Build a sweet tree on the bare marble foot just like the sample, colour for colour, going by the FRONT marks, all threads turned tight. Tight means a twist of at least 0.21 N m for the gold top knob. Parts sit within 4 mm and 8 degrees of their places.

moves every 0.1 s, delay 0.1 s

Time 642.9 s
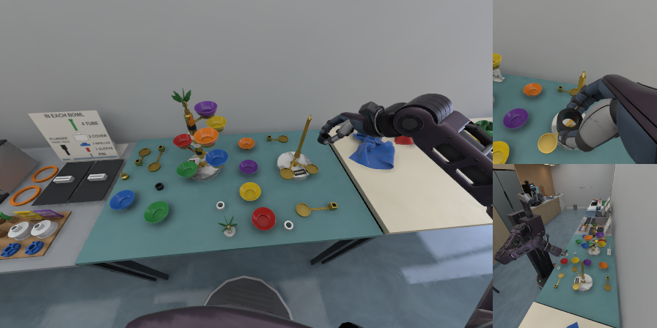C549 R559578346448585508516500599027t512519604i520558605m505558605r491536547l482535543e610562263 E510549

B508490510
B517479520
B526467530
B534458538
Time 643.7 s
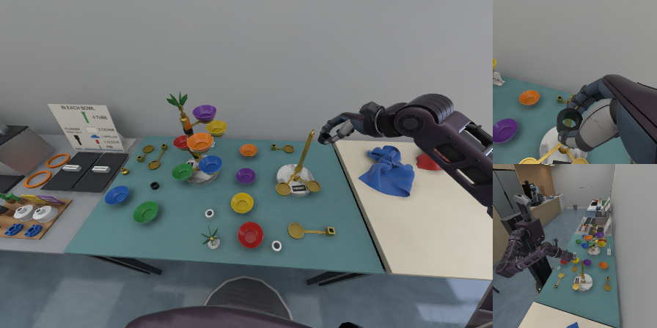C549 R559578346447585508516500599027t512519604i520558605m505558605r491536547l482535543e610562263 E510549

B531462536
B524470528
B515481517
hold
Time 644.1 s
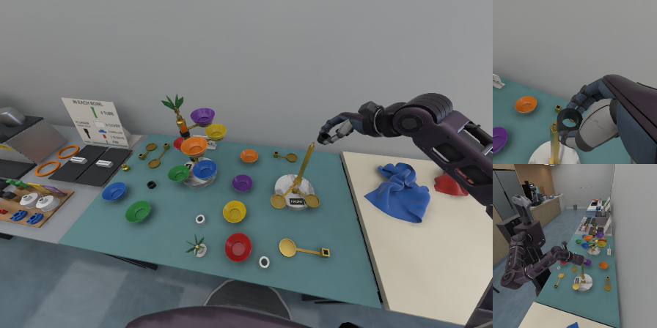C550 R558579345447585508516501599027t512519604i520558605m505558605r491536547l482535543e608562261 E510549

R496498497501501500500
hold
hold
R502501501
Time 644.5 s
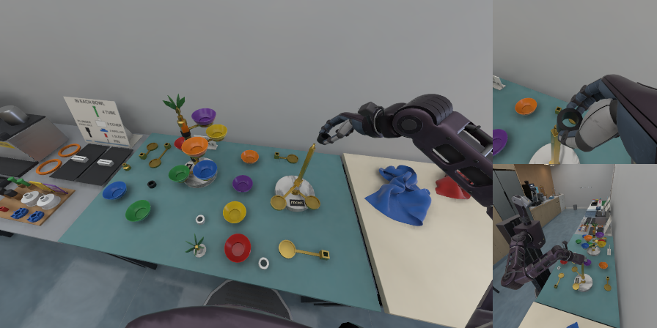C549 R559578346448585509517500599027t512519604i520558605m505558605r491536547l482535543e611562263 E510549

hold
hold
hold
hold
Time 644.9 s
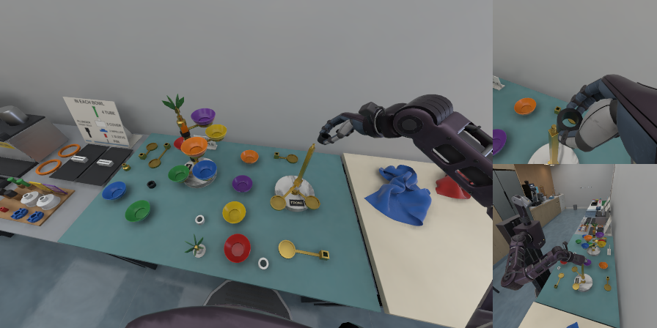C549 R559578346447585509517500599027t512519604i520558605m505558605r491536547l482535543e610562263 E510549

R499499499
hold
R498500498
R497501499
R496503499
hold
